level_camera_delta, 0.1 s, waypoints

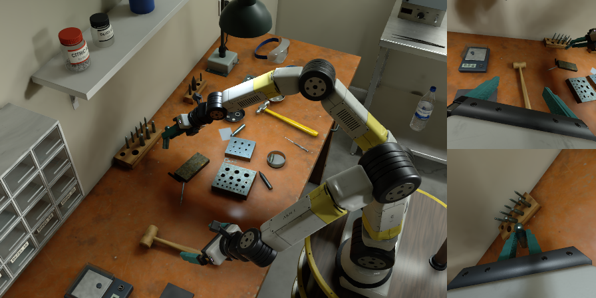R -200 1230 1222, -70 70 16, 65 53 54, 24. L -65 1151 715, -57 67 48, 64 0 77, 110. Camera 1338, 0 73 68, 100 0 0

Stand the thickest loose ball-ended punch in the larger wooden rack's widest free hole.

R496495503532487501476 L500500500500500500500
